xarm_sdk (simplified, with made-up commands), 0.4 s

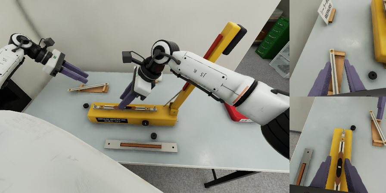R 373 269 134, -25 50 -83, 90 45 0, 35. L 428 553 101, 43 -48 -76, -74 -67 1, 35. Base. Head 29 48. Camera 139 38 522, 58 32 -75, 48 -88 0
right.set_servo_cartesian([373.4, 268.7, 134.5, -179.7, -34.0, 116.3])
right.set_gripper_position(231)
left.set_servo_cartesian([427.6, 552.7, 101.3, 179.5, -40.3, -47.3])
left.set_gripper_position(230)
base.move(0.0, 0.0, 0.0)
head.move(28.9, 48.4)

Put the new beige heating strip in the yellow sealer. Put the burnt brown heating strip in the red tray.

right.set_servo_cartesian([378.8, 275.2, 133.5, -180.5, -34.0, 116.4])
left.set_servo_cartesian([436.1, 571.7, 74.7, 180.1, -40.4, -47.2])
head.move(28.8, 48.4)
